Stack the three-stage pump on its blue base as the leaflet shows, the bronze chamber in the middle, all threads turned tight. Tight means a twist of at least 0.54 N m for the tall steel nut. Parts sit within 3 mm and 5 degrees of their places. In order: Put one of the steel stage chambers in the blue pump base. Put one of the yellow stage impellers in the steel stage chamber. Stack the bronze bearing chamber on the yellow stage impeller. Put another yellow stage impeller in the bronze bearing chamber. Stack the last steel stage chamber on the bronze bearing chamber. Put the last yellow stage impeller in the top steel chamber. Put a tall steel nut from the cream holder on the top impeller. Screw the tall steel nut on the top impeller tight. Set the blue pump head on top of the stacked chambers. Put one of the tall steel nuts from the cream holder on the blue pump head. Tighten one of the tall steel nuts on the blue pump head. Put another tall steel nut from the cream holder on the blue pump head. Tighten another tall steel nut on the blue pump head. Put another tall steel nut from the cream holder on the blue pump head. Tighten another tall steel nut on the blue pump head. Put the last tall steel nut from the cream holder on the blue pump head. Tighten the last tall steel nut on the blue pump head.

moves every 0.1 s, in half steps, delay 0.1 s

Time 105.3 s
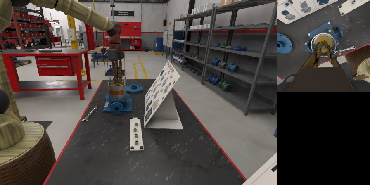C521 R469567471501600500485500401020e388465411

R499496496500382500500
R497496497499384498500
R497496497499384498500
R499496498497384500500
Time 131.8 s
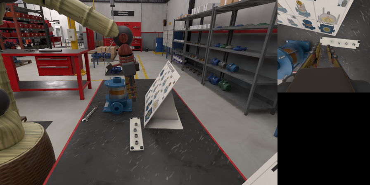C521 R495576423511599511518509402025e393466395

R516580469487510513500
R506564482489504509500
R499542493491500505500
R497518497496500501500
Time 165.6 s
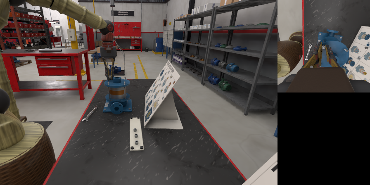C521 R457565481500600500596500528012e383464413

R499496498502508499500
R499496498502548499500
R499498498501592502500
R499498498501614502500
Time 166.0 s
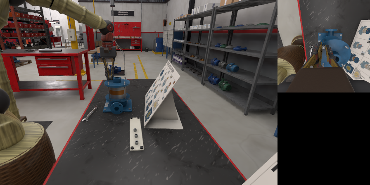C521 R457565481500600500600500505012e383464413

R499498498501618502500
R499498498502618499500
R499498498502618499500
R499498498503618500500
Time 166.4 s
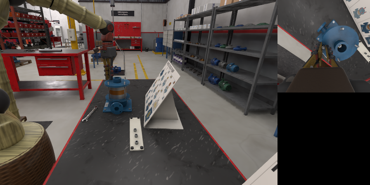C521 R456565482500600500569500428012e383464413

R499498498503620500500
R499496498501620502500
R499496498501618502500
R500496497503618500500
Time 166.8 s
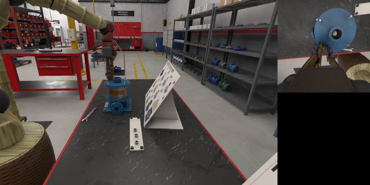C521 R456565482499600500480500402012e383464413

R500496497502618499500
R500496497500618500500
R500496497500612500500
R500496497502572499500
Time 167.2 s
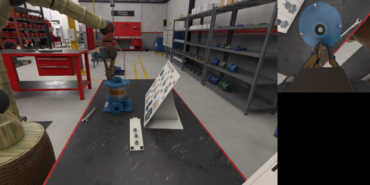C521 R456565482500600500413500450012e383464414

R500496497502528499500
hold
hold
R499496496500500500510
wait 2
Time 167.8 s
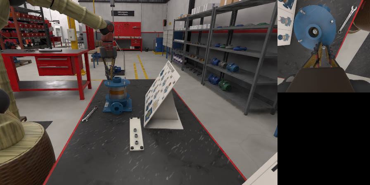C521 R456565482500600500408500461012e383464413

hold
hold
R497496500
hold
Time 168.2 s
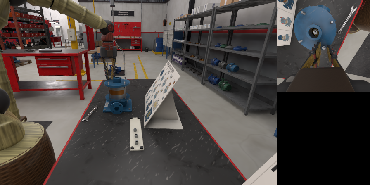C521 R457565482500600500408500461022e383464413

hold
hold
R497478497
R499456496502498499503
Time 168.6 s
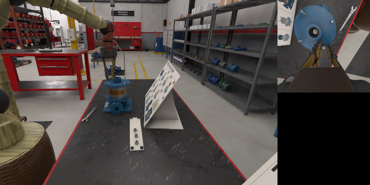C521 R457565482500600500408500461022e383464413

R504432483503492495500
R513426466507480489500
R527442442511456475500
R539470421514436463500
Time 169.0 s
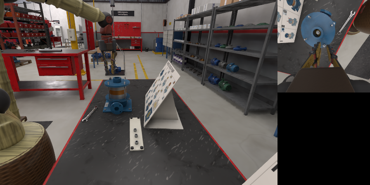C521 R458554479503600503411505455023e379461408

R541490415509428454500
R541502420502426449500
R542516419491428448500
R545526414484432449500
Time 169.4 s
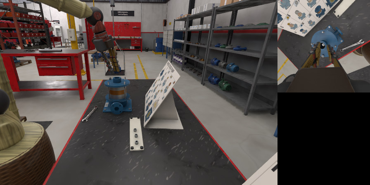C521 R467551463528594519449531420025e364458393

R546534408474438456500
R546540405467444463500
R545546406462448472500
R543548408459450479500
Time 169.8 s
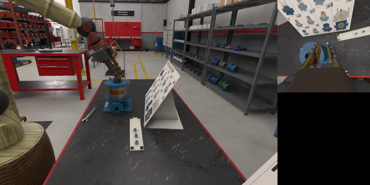C521 R477558445546586523501525403025e357459388

R543550408454448488500
R543550408449442495500
R540554407449438508500
R540556407450436518500
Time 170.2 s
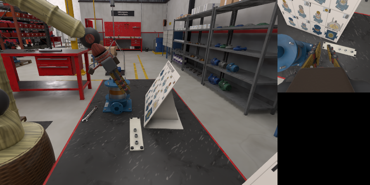C521 R487568426547587516541494409025e364460390

R539560411455434527500
R535566420463434533500
R526574437475448539500
R516578456485468541500
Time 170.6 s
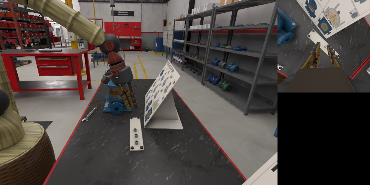C521 R495581409526596506580482443025e386464392

R505566475491486533500
R501546489495496522500
R497520497
hold
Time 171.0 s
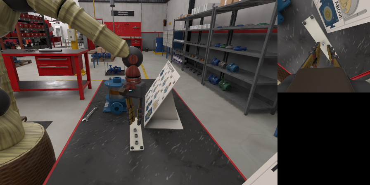C521 R498595403501600501590499457025e406472393

hold
R499496498500500500500
hold
R499498498
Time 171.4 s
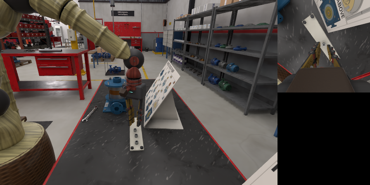C521 R497596403500600500590500457025e407473393

R497500497
R497508497
R499518498500502500500
R499526498
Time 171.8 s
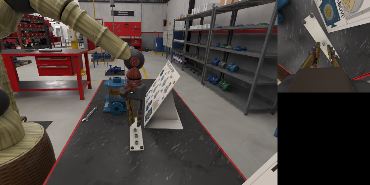C521 R497597403500600500590500457025e407473393

R499524498502500499484
R497522497
R497516497500500500500
R499510498
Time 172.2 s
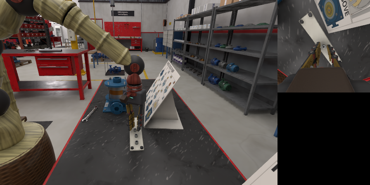C521 R497602403500600501590500457025e410475393

hold
hold
hold
hold
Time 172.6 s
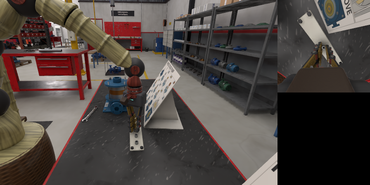C521 R497604403500600500590500456013e411476393

R497496500500500500496
hold
hold
hold
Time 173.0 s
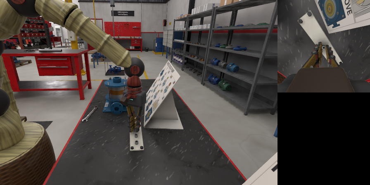C521 R497604403500600500590500456012e410476393

R499476498
R498452501
R495422512502490499500
R489406525500476500500
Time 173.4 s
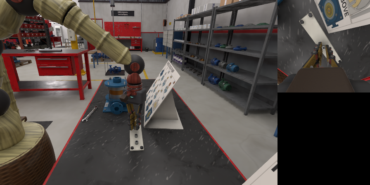C521 R497599403500600500590500456012e408474393

R486398543500444500500
R480406558498414501500
R476412569498402501500
R476416574500402500500
